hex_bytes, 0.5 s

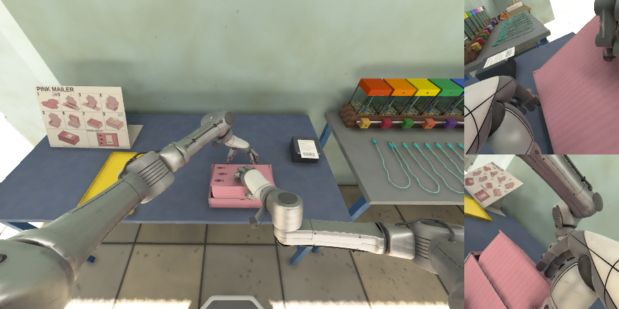R 37 607 387, -22 90 39, -43 -44 79, 55, tips 13 15 134, 25 87 136, 6 86 135, -11 86 131. L 39 674 539, 1 98 -21, -100 0 -7, 104, tips 9 11 133, 25 -112 135, 6 -112 135, -12 -113 131. Base. Head 0 48. Camera 729, 0 74 67, 100 0 0

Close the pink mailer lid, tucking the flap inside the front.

83D780868C9680A80180A8037F680B8008008008008008008008008007F88048037F97F680E0158008008007FA827809800800800800800800800800800800800
